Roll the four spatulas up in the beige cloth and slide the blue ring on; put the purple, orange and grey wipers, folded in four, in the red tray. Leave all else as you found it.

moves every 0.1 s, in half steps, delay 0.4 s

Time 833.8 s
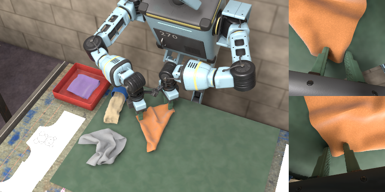C549 R487829503504600494538493408027e437780567 L520828518499600498459502591033e592757496

R501506496500500500497 L500502494500500500497
L501502496
R500506497 L501502496
hold
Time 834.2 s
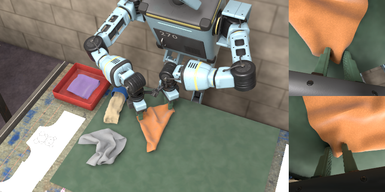C549 R488829502504600494538493408022e438780566 L520828518499600497459502591026e593757496

hold
R500506497500500500497 L501502496500500500497
R501506496500500500504 L501502496500500500494
R501506496500500500508 L501502496
R500504497500500500497 L501502496500500500497
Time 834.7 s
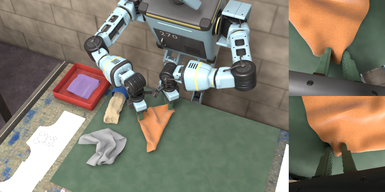C549 R488829502504600494538493408019e438780566 L520828517499600497459502591023e593757496

R500504497
R501506496500500500497 L501502496500500500496
L500502494
L500502494501500501497
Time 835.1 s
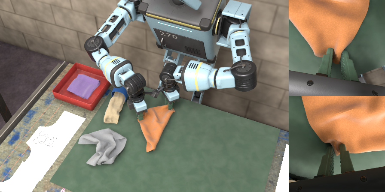C549 R488829501504600494538493408013e439780566 L520828517499600497459502591017e593757496

R501506496 L501502496
R501506496500502500497 L501502496500500500496
R501506496e501494499 L501502496
R501506496500500500500 L501502496
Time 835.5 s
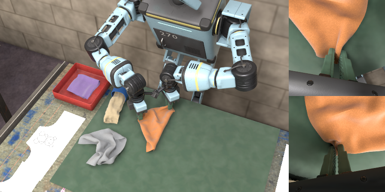C549 R488829501504600494538493408007e439780566 L521828516499600497459502591011e594757496

L503502494
hold
R501506496
L500502497
